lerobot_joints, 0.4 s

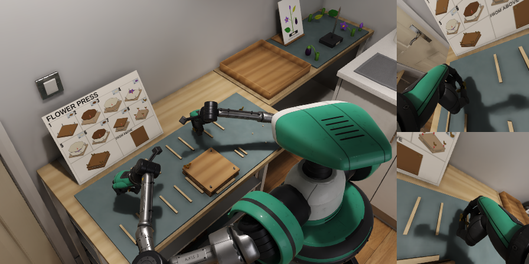R joints 67 21 -60 87 25 -93 70, 605 -80 71, 0 0 -100, 93 -37 0, 2, tips 18 33 107, 18 57 108, 6 45 63, -10 42 56, -22 42 51. L joints 59 61 -55 108 39 -81 67, 551 305 67, 0 1 -100, -90 -43 0, 2, tips 18 -34 107, 18 -57 108, 6 -45 63, -10 -42 56, -22 -42 51. Torso joints 255. Base. Camera -199 653 1173, 52 -48 -71, -68 -73 0
{"right_j1.pos": 66.9, "right_j2.pos": 21.2, "right_j3.pos": -60.3, "right_j4.pos": 86.8, "right_j5.pos": 24.8, "right_j6.pos": -93.3, "right_j7.pos": 70.5, "right_grip.pos": 2, "right_thumb_x.pos": 18.0, "right_thumb_y.pos": 33.5, "right_thumb_z.pos": 106.7, "right_index_x.pos": 18.4, "right_index_y.pos": 56.8, "right_index_z.pos": 108.5, "right_middle_x.pos": 6.5, "right_middle_y.pos": 44.8, "right_middle_z.pos": 63.2, "right_ring_x.pos": -10.4, "right_ring_y.pos": 41.9, "right_ring_z.pos": 56.3, "right_little_x.pos": -22.0, "right_little_y.pos": 41.8, "right_little_z.pos": 51.4, "left_j1.pos": 58.6, "left_j2.pos": 60.6, "left_j3.pos": -55.1, "left_j4.pos": 107.6, "left_j5.pos": 39.2, "left_j6.pos": -81.0, "left_j7.pos": 66.7, "left_grip.pos": 2, "left_thumb_x.pos": 17.6, "left_thumb_y.pos": -33.7, "left_thumb_z.pos": 106.5, "left_index_x.pos": 18.4, "left_index_y.pos": -56.9, "left_index_z.pos": 108.3, "left_middle_x.pos": 6.4, "left_middle_y.pos": -45.0, "left_middle_z.pos": 63.3, "left_ring_x.pos": -10.0, "left_ring_y.pos": -42.1, "left_ring_z.pos": 56.2, "left_little_x.pos": -21.8, "left_little_y.pos": -41.8, "left_little_z.pos": 51.1, "t1.pos": 254.7, "forward.pos": 0.0, "left.pos": 0.0, "turn_left.pos": 0.0}

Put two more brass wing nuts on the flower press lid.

{"right_j1.pos": 64.2, "right_j2.pos": 28.5, "right_j3.pos": -59.0, "right_j4.pos": 96.2, "right_j5.pos": 30.9, "right_j6.pos": -86.1, "right_j7.pos": 58.0, "right_grip.pos": 0, "right_thumb_x.pos": 18.8, "right_thumb_y.pos": 42.6, "right_thumb_z.pos": 102.3, "right_index_x.pos": 20.3, "right_index_y.pos": 46.0, "right_index_z.pos": 102.3, "right_middle_x.pos": 6.4, "right_middle_y.pos": 44.8, "right_middle_z.pos": 63.6, "right_ring_x.pos": -10.6, "right_ring_y.pos": 42.1, "right_ring_z.pos": 56.0, "right_little_x.pos": -21.3, "right_little_y.pos": 41.0, "right_little_z.pos": 52.0, "left_j1.pos": 55.4, "left_j2.pos": 64.2, "left_j3.pos": -55.2, "left_j4.pos": 121.2, "left_j5.pos": 42.3, "left_j6.pos": -76.8, "left_j7.pos": 60.6, "left_grip.pos": 0, "left_thumb_x.pos": 18.7, "left_thumb_y.pos": -42.2, "left_thumb_z.pos": 102.2, "left_index_x.pos": 20.3, "left_index_y.pos": -47.1, "left_index_z.pos": 103.0, "left_middle_x.pos": 6.5, "left_middle_y.pos": -44.2, "left_middle_z.pos": 63.9, "left_ring_x.pos": -9.9, "left_ring_y.pos": -42.1, "left_ring_z.pos": 56.3, "left_little_x.pos": -21.5, "left_little_y.pos": -41.9, "left_little_z.pos": 51.1, "t1.pos": 254.7, "forward.pos": 0.0, "left.pos": 0.0, "turn_left.pos": 0.0}
